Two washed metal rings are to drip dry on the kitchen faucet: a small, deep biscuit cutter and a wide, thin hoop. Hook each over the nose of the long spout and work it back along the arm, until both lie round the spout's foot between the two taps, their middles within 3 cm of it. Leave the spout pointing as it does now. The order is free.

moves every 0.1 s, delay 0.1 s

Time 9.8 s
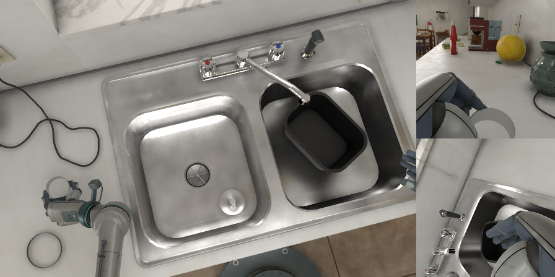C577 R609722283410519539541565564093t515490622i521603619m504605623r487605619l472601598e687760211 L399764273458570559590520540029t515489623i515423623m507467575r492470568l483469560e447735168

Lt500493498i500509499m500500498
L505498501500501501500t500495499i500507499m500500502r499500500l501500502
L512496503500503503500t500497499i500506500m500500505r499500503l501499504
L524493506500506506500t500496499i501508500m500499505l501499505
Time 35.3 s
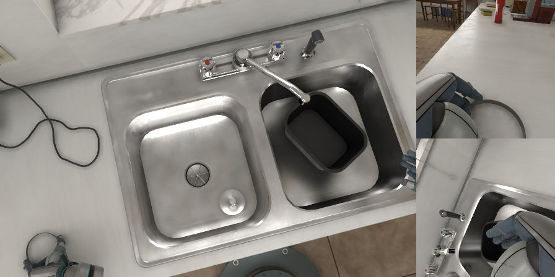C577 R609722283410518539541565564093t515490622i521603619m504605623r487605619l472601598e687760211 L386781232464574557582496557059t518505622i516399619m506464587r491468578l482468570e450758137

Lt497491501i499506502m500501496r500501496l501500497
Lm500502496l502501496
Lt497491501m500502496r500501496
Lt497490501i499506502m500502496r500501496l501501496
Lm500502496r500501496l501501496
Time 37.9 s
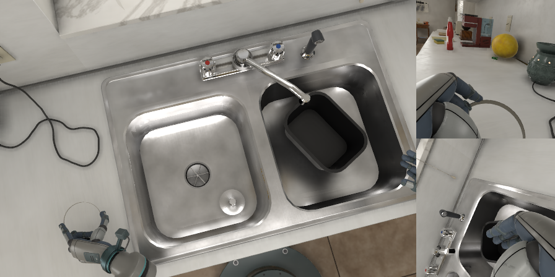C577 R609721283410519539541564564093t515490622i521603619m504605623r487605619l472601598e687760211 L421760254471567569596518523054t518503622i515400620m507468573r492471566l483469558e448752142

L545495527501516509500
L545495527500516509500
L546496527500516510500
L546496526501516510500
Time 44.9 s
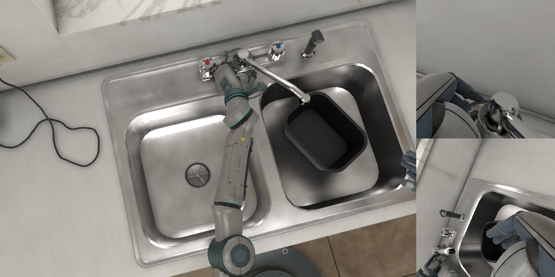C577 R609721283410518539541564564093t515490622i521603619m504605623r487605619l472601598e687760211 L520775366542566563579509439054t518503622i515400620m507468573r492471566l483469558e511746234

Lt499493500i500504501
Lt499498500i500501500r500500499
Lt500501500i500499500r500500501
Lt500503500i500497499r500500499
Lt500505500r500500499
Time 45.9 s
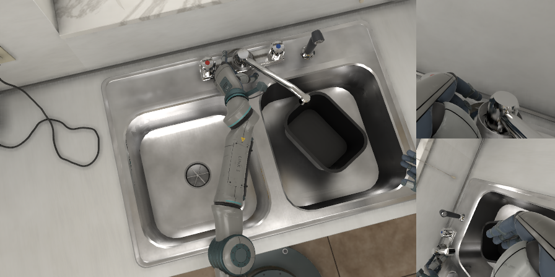C577 R609721283410518539541565564093t515490622i521603619m504605623r487605619l472601598e687760211 L520775366542566563578509439062t518509622i516397619m507468574r492471567l483470559e512746234

L493486489m499497509r499499507l500500506
L488478480m499498507r500499506l500499508e456469487
L485473472r500499504
L485470467500501499500
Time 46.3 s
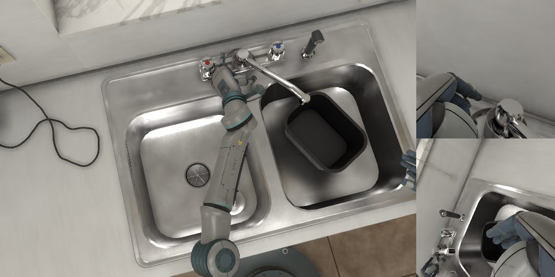C577 R609722283410518539541565564093t515490622i521603619m504605623r487605619l472601598e687760211 L517770362541566563579509439064t516510622i516397619m506465584r491470575l483469566e499737231

L485472464
L485473461l500499502
L486475460e465479468
L488479462
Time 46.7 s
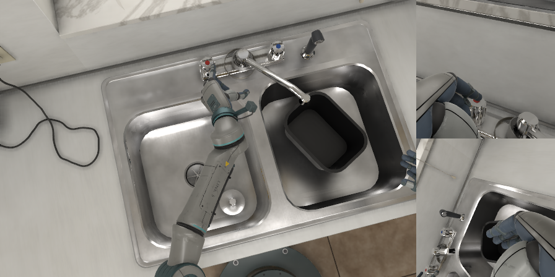C577 R609722283410518539541565564093t515490622i521603619m504605623r487605619l472601598e687760211 L511758346542565563579509439065t516510622i516397619m506464586r492469578l482468570e481722218

L489482465
L492487472
L495492481
L498496491
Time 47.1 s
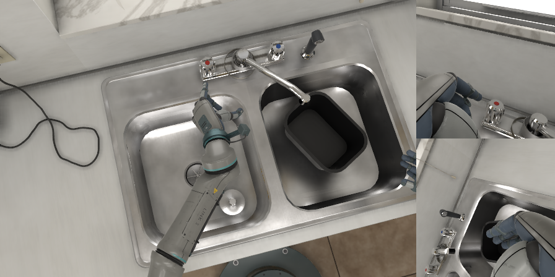C577 R609721283410518539541564564093t515490622i521603619m504605623r487605619l472601598e687760211 L506750332542565563579509439065t516510622i516397619m506464586r492469578l482468570e470716206

hold
Lt499500500
hold
hold
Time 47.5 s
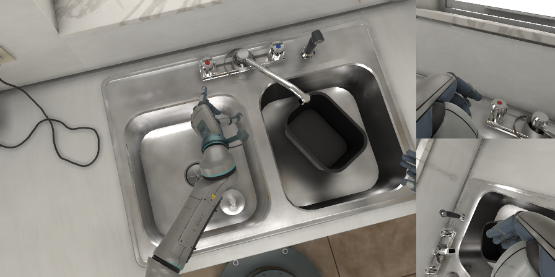C577 R609722283410518539541565564093t515490622i521603619m504605623r487605619l472601598e687760211 L506749328542565563578508438065t516510622i516397619m506464586r492469578l482468570e469716204

hold
hold
hold
hold
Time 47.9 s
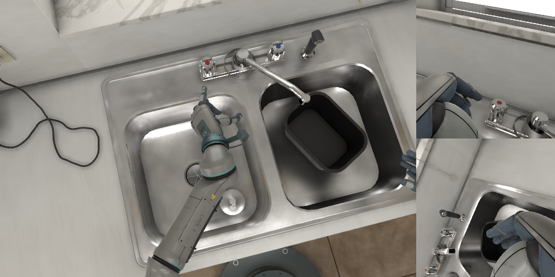C577 R609722283410518539541564564093t515490622i521603619m504605623r487605619l472601598e687760211 L506749328542565563578508438065t515510622i516397619m506464586r492469578l482468570e469716204

hold
hold
hold
hold
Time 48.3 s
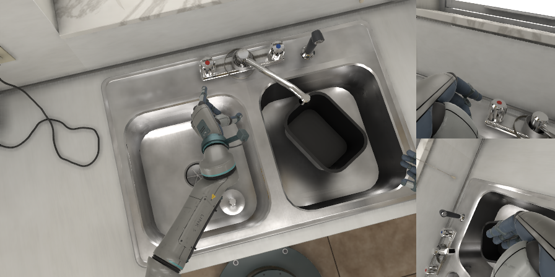C577 R609722283410519539541565564093t515490622i521603619m504605623r487605619l472601598e687760211 L506749328542566563578508438065t515510622i516397619m506464586r492469578l482468570e469716204

done
